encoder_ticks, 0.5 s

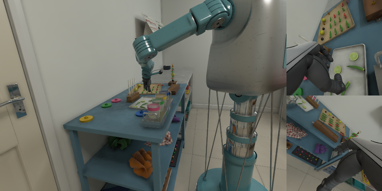R joints 34 105 -50 135 77 -31 12, 338 -344 252, 0 0 -100, 87 50 0, 96, tips 15 -12 123, 21 106 124, 4 106 125. L joints 57 54 -79 91 47 -41 36, 517 288 87, -3 1 -100, -97 25 4, 25, tips 17 -20 106, 16 -75 108, 6 -43 74. Torso joints 400. Base. Camera -415 831 378, 84 -46 -28, -49 -87 -7
2432,3238,1474,3587,2924,1697,2190,96,15,-12,123,21,106,124,4,106,125,2696,2665,1149,3084,2587,1586,2456,25,17,-20,106,16,-75,108,6,-43,74,400,0,0,2048

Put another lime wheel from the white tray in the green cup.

2433,3239,1474,3587,2924,1698,2190,96,15,-12,123,21,106,124,4,106,125,2699,2529,1121,2768,2782,1718,2195,24,17,-20,107,16,-75,108,6,-43,74,400,0,0,2048
